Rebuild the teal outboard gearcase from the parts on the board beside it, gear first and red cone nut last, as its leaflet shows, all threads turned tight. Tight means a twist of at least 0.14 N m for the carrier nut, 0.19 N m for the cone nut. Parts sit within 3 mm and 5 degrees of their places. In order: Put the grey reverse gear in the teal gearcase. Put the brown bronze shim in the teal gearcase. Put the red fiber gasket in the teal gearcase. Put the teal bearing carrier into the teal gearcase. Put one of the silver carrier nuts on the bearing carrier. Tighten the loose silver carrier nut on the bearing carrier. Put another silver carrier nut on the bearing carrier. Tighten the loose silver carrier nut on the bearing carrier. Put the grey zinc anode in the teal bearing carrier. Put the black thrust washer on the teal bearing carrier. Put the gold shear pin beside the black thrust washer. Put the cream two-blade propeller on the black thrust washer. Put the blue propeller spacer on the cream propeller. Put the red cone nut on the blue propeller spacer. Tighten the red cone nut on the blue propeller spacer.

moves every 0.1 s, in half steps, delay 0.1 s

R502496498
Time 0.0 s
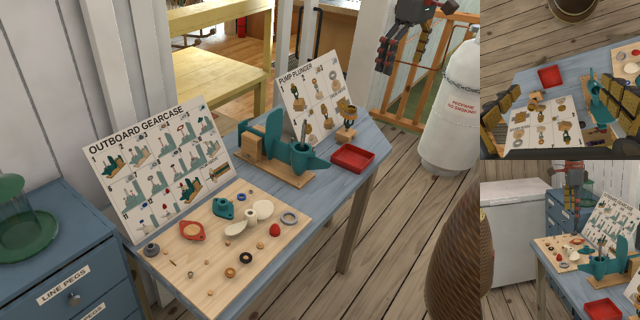C537 R610587471500600500417500444132e632453391

B503501500
B509504500
B517508500
B525512500
B531514500
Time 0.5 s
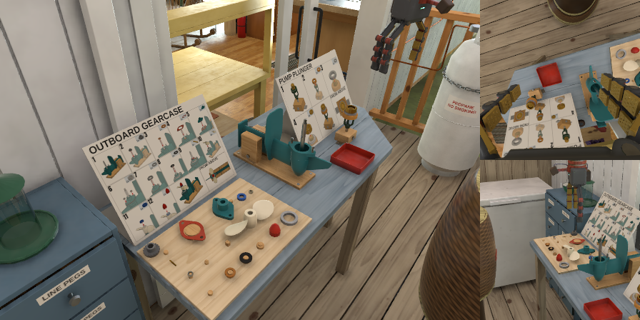C537 R605587475500600500417500444132e626453396

B534515500
B533515500
B530514500
B523511500
B515507500
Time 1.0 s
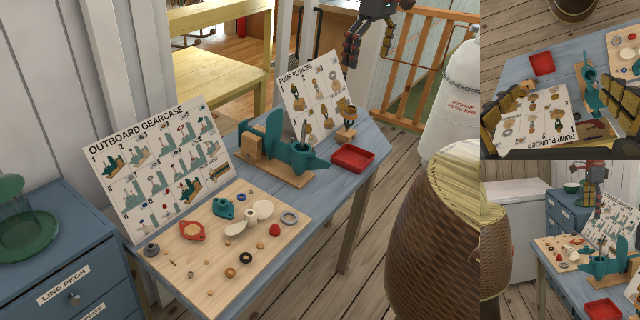C537 R589588484500600500417500444132e612453403

hold
hold
hold
hold
R497500503
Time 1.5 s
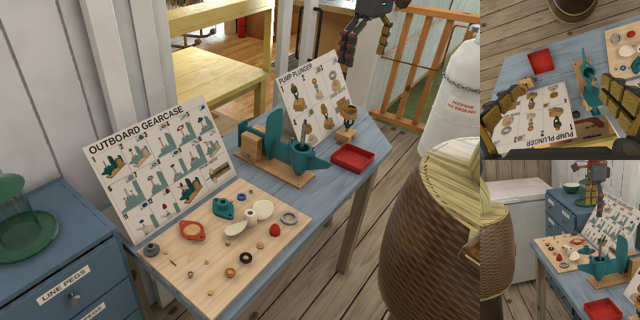C537 R589587484500600500417500444132e611453405

hold
hold
hold
hold
hold
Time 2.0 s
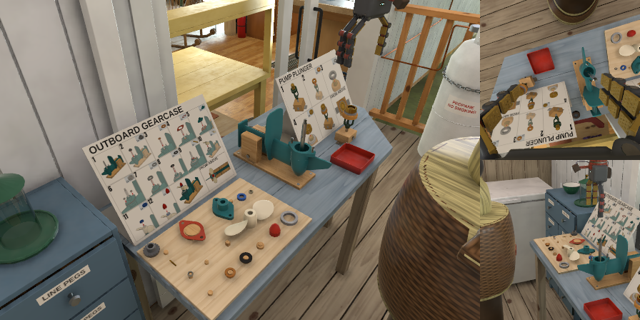C537 R588587485500600500417500444132e610453405

R473512481500498500460
R444528467500496500460
R422540451500496500460
R413542449500496500500
R411544446500494502500
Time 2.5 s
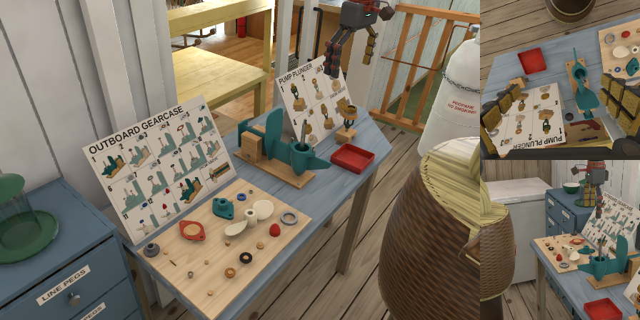C537 R574595477501600500418501443131e604455405

R413544445500494502500
R415546445500494502460
R415544447498494502460
R415544447498494502460
R415544447499494504460
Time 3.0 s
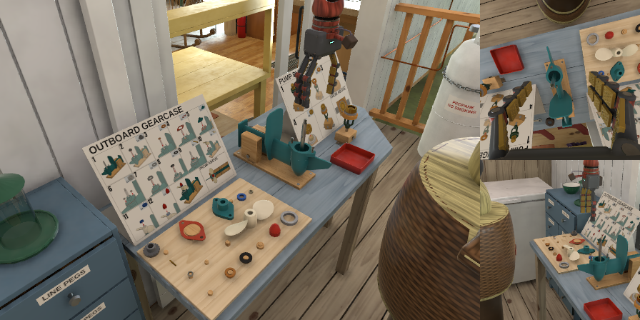C537 R551607463502600500421501438091e591460406

R413546447501494504460
R413544449500494502460
R415544449498494502463
R415544449498494502500
R415546449498494502500
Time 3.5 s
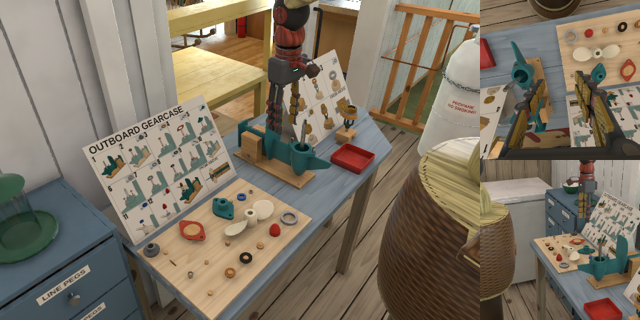C537 R528620450501600500425501434045e575468405

R413544449501494504500
R413544449501494504500
R415544447500494502500
R413544449498494502500
R413544449498494502500
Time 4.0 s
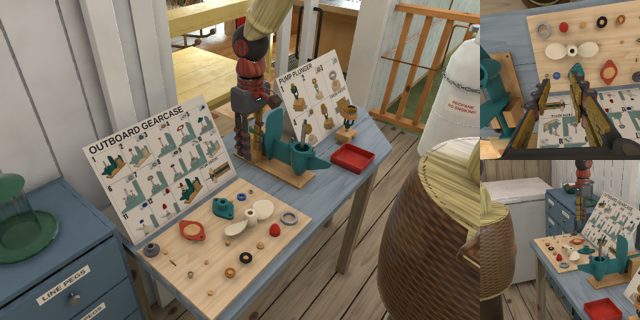C537 R505632437501600500428501431035e558479402

R413544449499494504500
R413544449501494504500
R413542449500494502500
R413542449
R413544449498496502500
